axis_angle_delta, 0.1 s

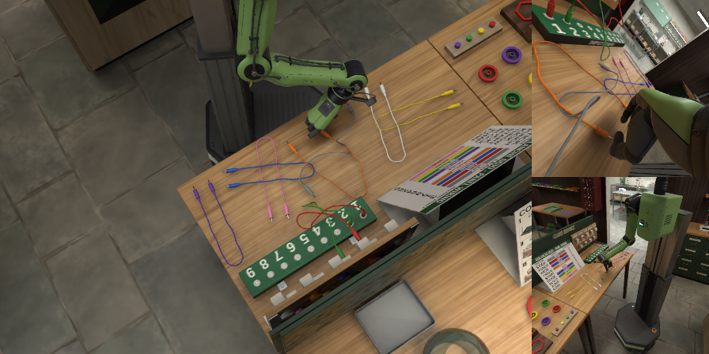R 176 -333 857, -13 15 -98, -73 -68 -1, 9, tips 18 29 106, 18 64 108, 6 43 74, -10 41 66. Base. Camera 77 -1124 2512, -4 36 -93, 100 -5 -6

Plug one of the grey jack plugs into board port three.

position: 0.0 0.0 0.0; gripper: 0.9; thumb: 0.0 0.0 0.0; index: 0.0 0.0 0.0; middle: 0.0 0.1 -0.1; ring: 0.0 0.0 0.0
base: 0.4 0.0 3.9
